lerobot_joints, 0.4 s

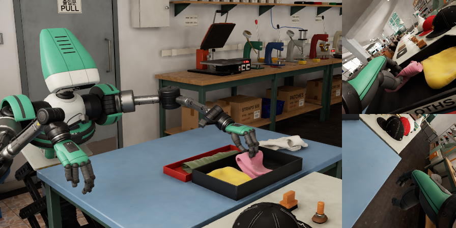R joints 86 35 -33 84 48 -93 17, 693 -239 87, 0 0 -100, 99 12 0, 43, tips 15 18 124, 24 76 125, 6 76 125, -10 41 66, -22 39 60. L joints 120 52 -105 67 61 -26 42, 817 378 68, 49 2 -87, -87 -6 -49, 1, tips 14 -41 122, 23 -57 124, 6 -57 124, -10 -43 56, -22 -41 51. Torso joints 98. Base. Camera 1678 -725 555, -74 63 -23, 65 76 -1
{"right_j1.pos": 86.1, "right_j2.pos": 34.9, "right_j3.pos": -32.9, "right_j4.pos": 84.0, "right_j5.pos": 47.6, "right_j6.pos": -92.5, "right_j7.pos": 17.3, "right_grip.pos": 45, "right_thumb_x.pos": 14.6, "right_thumb_y.pos": 17.9, "right_thumb_z.pos": 124.1, "right_index_x.pos": 23.9, "right_index_y.pos": 75.9, "right_index_z.pos": 125.4, "right_middle_x.pos": 6.3, "right_middle_y.pos": 76.4, "right_middle_z.pos": 125.3, "right_ring_x.pos": -9.8, "right_ring_y.pos": 40.5, "right_ring_z.pos": 65.9, "right_little_x.pos": -21.6, "right_little_y.pos": 39.4, "right_little_z.pos": 59.7, "left_j1.pos": 120.2, "left_j2.pos": 52.4, "left_j3.pos": -104.5, "left_j4.pos": 67.4, "left_j5.pos": 60.9, "left_j6.pos": -26.0, "left_j7.pos": 42.2, "left_grip.pos": 1, "left_thumb_x.pos": 14.2, "left_thumb_y.pos": -41.4, "left_thumb_z.pos": 122.4, "left_index_x.pos": 23.0, "left_index_y.pos": -57.2, "left_index_z.pos": 124.4, "left_middle_x.pos": 6.2, "left_middle_y.pos": -57.4, "left_middle_z.pos": 124.0, "left_ring_x.pos": -10.2, "left_ring_y.pos": -43.2, "left_ring_z.pos": 56.2, "left_little_x.pos": -22.0, "left_little_y.pos": -41.5, "left_little_z.pos": 51.0, "t1.pos": 97.6, "forward.pos": 0.0, "left.pos": 0.0, "turn_left.pos": 0.0}

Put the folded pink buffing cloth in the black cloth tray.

{"right_j1.pos": 86.1, "right_j2.pos": 34.9, "right_j3.pos": -32.9, "right_j4.pos": 84.0, "right_j5.pos": 47.6, "right_j6.pos": -92.5, "right_j7.pos": 17.3, "right_grip.pos": 45, "right_thumb_x.pos": 14.8, "right_thumb_y.pos": 18.4, "right_thumb_z.pos": 124.1, "right_index_x.pos": 23.8, "right_index_y.pos": 76.0, "right_index_z.pos": 125.4, "right_middle_x.pos": 6.3, "right_middle_y.pos": 75.9, "right_middle_z.pos": 125.2, "right_ring_x.pos": -9.9, "right_ring_y.pos": 40.6, "right_ring_z.pos": 65.6, "right_little_x.pos": -21.2, "right_little_y.pos": 39.7, "right_little_z.pos": 58.9, "left_j1.pos": 120.7, "left_j2.pos": 52.4, "left_j3.pos": -104.9, "left_j4.pos": 66.8, "left_j5.pos": 68.5, "left_j6.pos": -28.3, "left_j7.pos": 34.9, "left_grip.pos": 0, "left_thumb_x.pos": 16.5, "left_thumb_y.pos": -50.4, "left_thumb_z.pos": 119.2, "left_index_x.pos": 22.2, "left_index_y.pos": -52.2, "left_index_z.pos": 122.7, "left_middle_x.pos": 5.9, "left_middle_y.pos": -53.7, "left_middle_z.pos": 122.4, "left_ring_x.pos": -10.5, "left_ring_y.pos": -42.8, "left_ring_z.pos": 56.8, "left_little_x.pos": -21.7, "left_little_y.pos": -41.5, "left_little_z.pos": 50.9, "t1.pos": 97.6, "forward.pos": -0.1, "left.pos": 0.0, "turn_left.pos": 0.0}
